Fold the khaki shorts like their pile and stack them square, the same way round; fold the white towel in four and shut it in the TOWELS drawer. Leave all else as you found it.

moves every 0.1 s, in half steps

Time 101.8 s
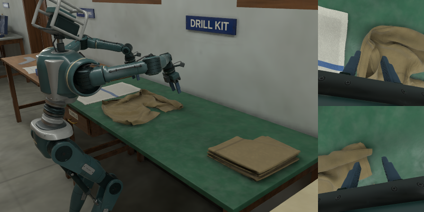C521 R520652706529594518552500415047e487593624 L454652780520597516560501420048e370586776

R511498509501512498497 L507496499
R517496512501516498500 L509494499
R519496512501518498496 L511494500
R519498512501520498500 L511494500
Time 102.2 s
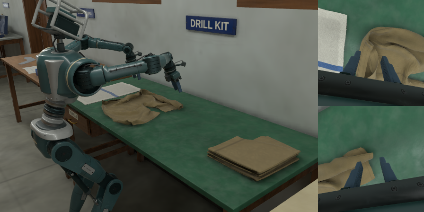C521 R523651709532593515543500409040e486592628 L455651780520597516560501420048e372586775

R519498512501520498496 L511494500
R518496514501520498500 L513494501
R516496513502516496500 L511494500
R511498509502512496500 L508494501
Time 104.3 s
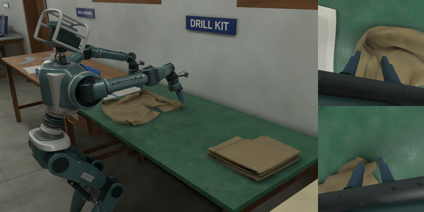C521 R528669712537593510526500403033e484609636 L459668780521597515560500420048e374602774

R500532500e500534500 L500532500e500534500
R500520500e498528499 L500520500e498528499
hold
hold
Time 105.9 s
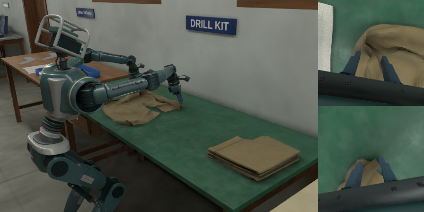C521 R527671712531595510491513401039e484615636 L458672780521597515560500420048e374608774

R496496500510526507500 L500502500
R498494499510528507504 L500502500
R498496499508528508500 L500502500502500501500
R497496501508526508500 L498502499
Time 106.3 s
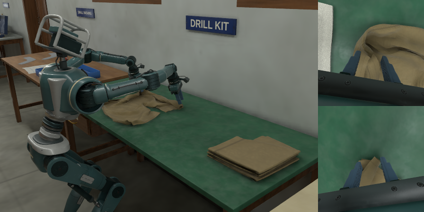C521 R526670712528596510470519406043e484615636 L458673780520597516560501420048e374608774

R497496501510526507500 L498502499
R498494499510528507503
R498494499510526507500
R497498501508526508500 L500502500
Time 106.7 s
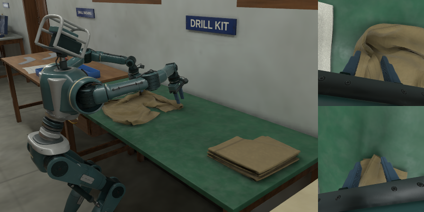C521 R526669712525596512451523416046e484615635 L458673780520597516560501420048e374608774

R497502501508528508500 L500504500
R499504502506528507500 L500504500
R500504500506528507500 L500504500
R498504499506528507500 L500504500
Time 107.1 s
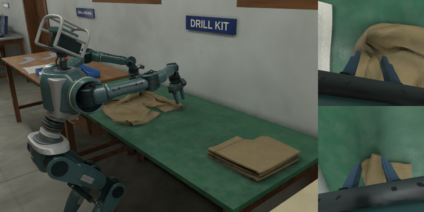C521 R525670712522597512435524428046e484616636 L458674780520597516560501420048e374608774

R498504499506528507500 L500504500
R497506501506528507500 L500504500
R499506502506528507500 L500504500
R500506500506528507500 L500504500
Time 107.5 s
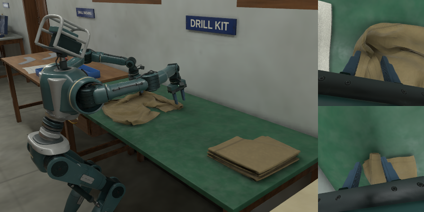C521 R525671712519597512418523447046e484617637 L458675780520597516560501420048e374609774

R498504499506528507500 L500504500
R498510499506526507500 L500508500
R500524500504520506500 L500516500
R500536500503514503500 L500524500
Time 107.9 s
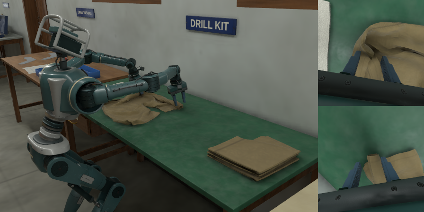C521 R525675712517598512409520463046e484618637 L458677780520597516560501420048e374609774

R500542500 L500526500
R501536498502502501500 L500522500
R500518500 L500510500500500500497
L500502500500500500508
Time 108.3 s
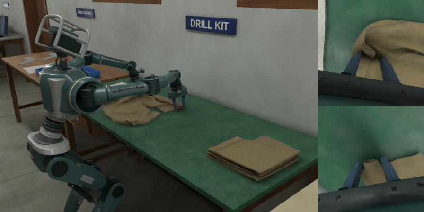C521 R525681712516598513408520465046e485622637 L458681780520597516560501420045e375612774

L500500500
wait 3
R500500500500500500492 L500500500500500500490
L500500500500500500490
L500500500500500500496
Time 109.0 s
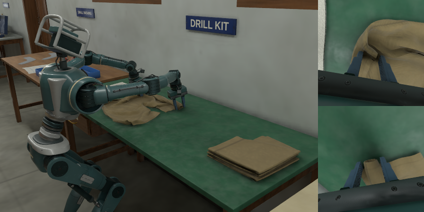C521 R525680712516598513409520465038e485622637 L458681780520597516560501420036e375612774

L500500500500500500503
R500500500500500500493 L500500500500500500490
L500500500500500500490
hold
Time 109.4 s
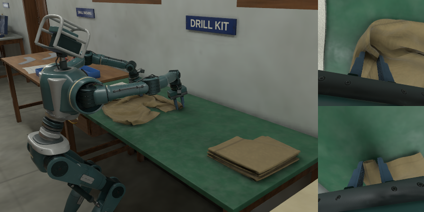C521 R525680712516598513409520465031e485622637 L458681780520597516560501420029e375612774

hold
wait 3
L500502500500500500503
hold
L500500500500500500497
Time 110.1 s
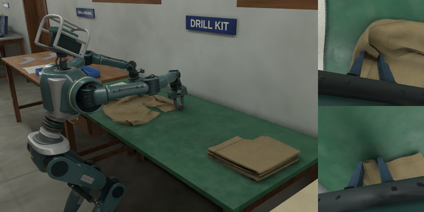C521 R525680712516598513409520465031e485622637 L458681780520597516560501420032e375612774

hold
hold
hold
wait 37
R500500500500500500490 L500500500500500500492
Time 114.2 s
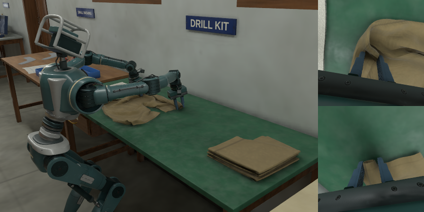C521 R525680712516598513409520465031e485622637 L458681780520597516560501420028e375612774

R500500500500500500490
hold
hold
R500500500500500500492 L500502500498500499492
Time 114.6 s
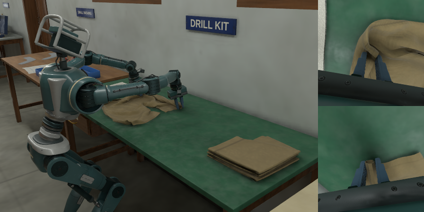C521 R525680712516598513409520465021e485622637 L458681780520597516560501420017e375612774

hold
L500500500
hold
R500500500500500500495 L500500500500500500495
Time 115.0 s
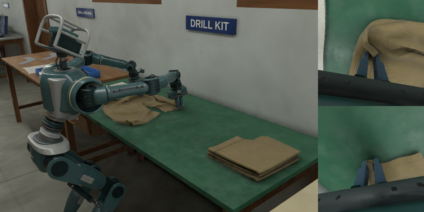C521 R525680712516598513409520465014e485622637 L458681780520597515560500420013e375612774

hold
hold
hold
R500500500498500499495 L500500500500500500495
R500500500498500499495
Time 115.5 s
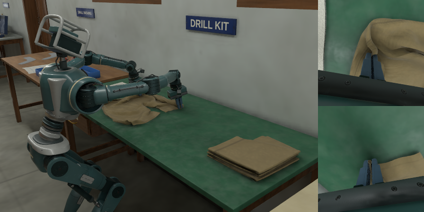C521 R525680712516598512409520465007e484622637 L458681780520597515560500420002e375612774

R500500500500500500500
hold
hold
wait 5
R502496501501498498500 L502496501
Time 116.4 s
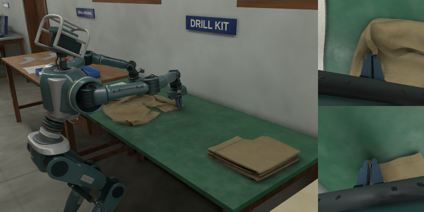C521 R525680712517598513409520465007e484622637 L458681780520597515560500420002e375612774

R506490502502498496500 L504490502
R507484503502496494500 L503484503
R509480504503494493500 L503480503
R509478504506494492500 L502478505
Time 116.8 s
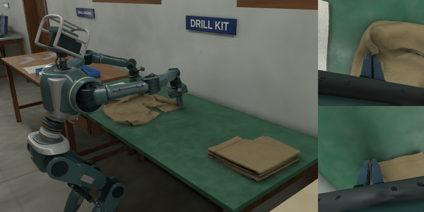C521 R526677713521597515411525462007e485620636 L459677781520597515560500420002e375611774

R511478505506494492500 L504476506
R511478505504494491500 L504476506
R511478505503496493500 L505476504503498499500e500484496
R511482505503496493500 L504480506e500484496
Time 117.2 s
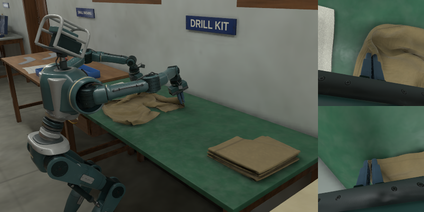C521 R529672714526595519414532460007e485618634 L459672782521596516560501420002e375608774

R515486506504494491500 L503484508
R518492508504494491500 L503490512501498498500
R521498511506496492500 L506492516502496496500
R522500514506498492500 L506494518503496497500
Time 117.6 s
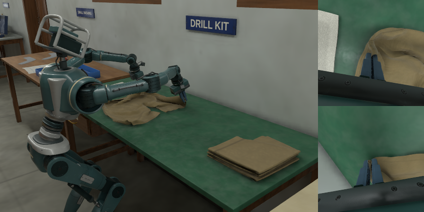C521 R533670716531592523418539458007e485618634 L460669785522596518562500421002e375607773

R523500512504498491500 L504494515503496497500
R521500511504496491500 L504494515503496497500
R521502511505496489500 L506494516502496496500
R523502512505496489500 L506494516502496496500
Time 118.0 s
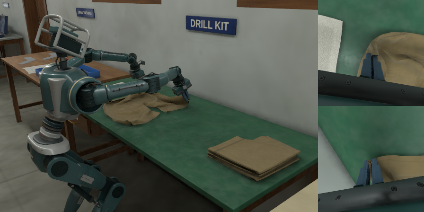C521 R538671719538589527422546457007e485619636 L461668788524595520564500423002e375607773

R523500512506496492500 L504494515503496497500
R523498512506496492500 L506494516503496497500
R521500511504498491500 L506494516503496497500
R518500510503498493500 L503496512502496496500
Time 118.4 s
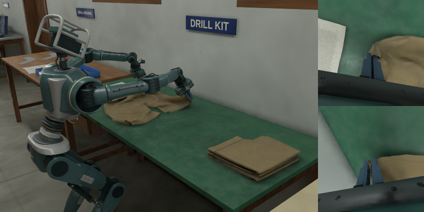C521 R542671721542585531426552457007e484620637 L463667792525594523566501425002e376607773

R513500505504498495500 L503496508
R507500503 L502498505
R502500501501500498500
L500500500
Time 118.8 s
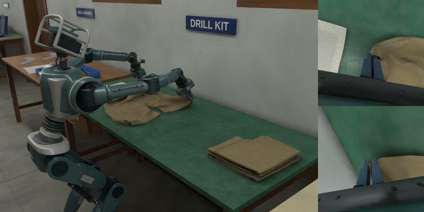C521 R544671722544584533428554457007e484621638 L463667793525594523567500426002e376608773

hold
hold
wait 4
R503502499 L499502502
R505504498 L498504504
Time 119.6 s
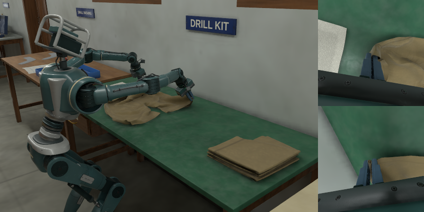C521 R544671722544584533428554457007e484621637 L463667793525594523567500426002e376608773

R507506499500498500500 L497506507
R507506499501498498500 L498506510
R507506499 L498506510
R508506497499500497500 L497508507
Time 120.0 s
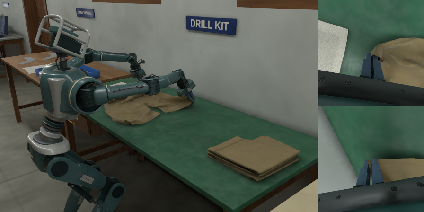C521 R546672721544583533429555457007e484622637 L462668794525594523567500426002e375608773

R508506497499498497500 L497508507
R508506497 L497508507
R508506497 L496506509
R507504499501500498500 L496506509
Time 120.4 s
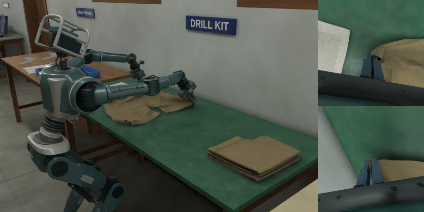C521 R547673721545583533430556456007e484623638 L461670796525594523567500426002e375609774

R507506499501498498500 L497508507
R508506497501498498500 L497508507
R510506498 L498506510
R510506498501498498500 L498506510
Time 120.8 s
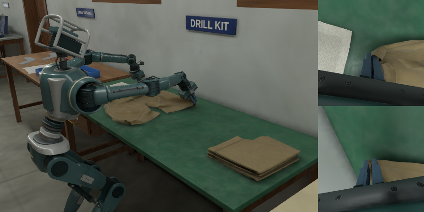C521 R549674720546582534431557455007e484624638 L461671798525594523567500425002e374611774

R508506497 L496506509
R508506497499500497500 L497506507
R508506497 L497506507
R507506499501498498500 L496508509
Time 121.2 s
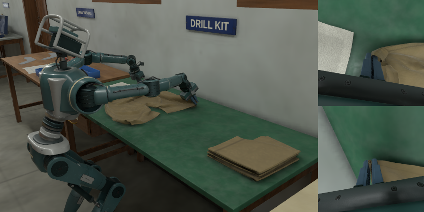C521 R551676720546582534432558455007e484625638 L460673800526594523567500425002e374611775

R507506499 L496508509
R508504497 L497506507
hold
R503502499 L498500504
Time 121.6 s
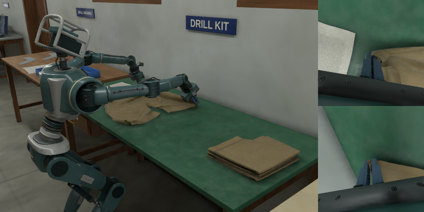C521 R552677719546581535433558454007e484626638 L460674801526594523567500425002e373612775

Le501492498
hold
hold
hold
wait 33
